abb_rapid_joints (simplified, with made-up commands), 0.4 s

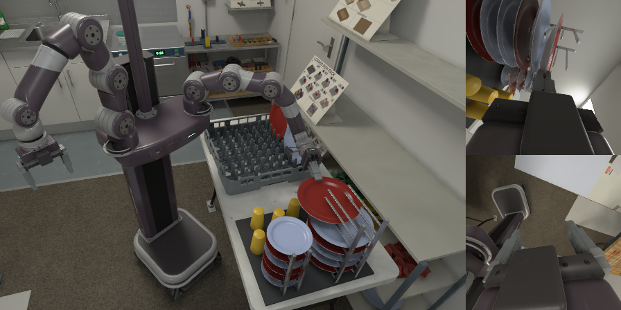R joints 76 -8 13 122 0 52 -76, 127 -445 439, 0 -1 -100, 0 -100 1, 94. L joints 33 69 13 71 -77 -70 117, 628 312 259, 79 -58 -21, 17 -12 98, 3. Torso joints 804. Base. Camera 955 -538 1083, -52 56 -65, 72 70 3
T_ROB_R: MoveAbsJ [75.6,-7.6,12.8,122.3,-0.1,52.3,-75.5], v10, fine, tool0;
T_ROB_R: g_MoveTo 94.0;
T_ROB_L: MoveAbsJ [32.8,69.1,13.0,70.6,-76.8,-69.8,117.1], v10, fine, tool0;
T_ROB_L: g_MoveTo 2.8;
Set_torso [804.4];
Set_base [0.0,0.0,0.0];

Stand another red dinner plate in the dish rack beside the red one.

T_ROB_R: MoveAbsJ [75.5,-7.6,12.8,122.2,-0.1,52.2,-75.5], v10, fine, tool0;
T_ROB_L: MoveAbsJ [45.2,70.9,11.6,68.4,-101.6,-82.9,118.6], v300, fine, tool0;
T_ROB_L: g_MoveTo 0.0;
Set_base [0.0,-0.1,0.0];
